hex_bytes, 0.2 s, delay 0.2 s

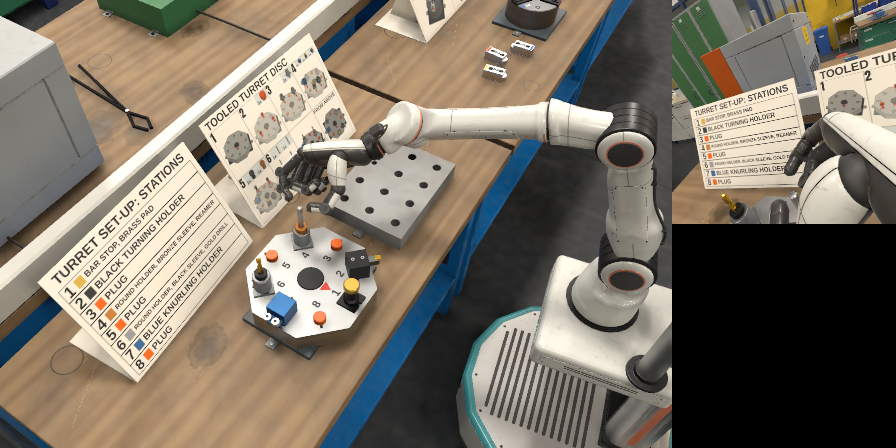R -86 1023 863, -45 56 -69, -83 1 55, 20, tips 24 38 155, 24 96 157, 9 62 105, -14 57 94, -31 55 84. Base. Camera 1223, 0 78 62, 100 1 0

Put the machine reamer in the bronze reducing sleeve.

7FE61F6D2800800800CB28028037F0800800800800800800800800800800800800800800800
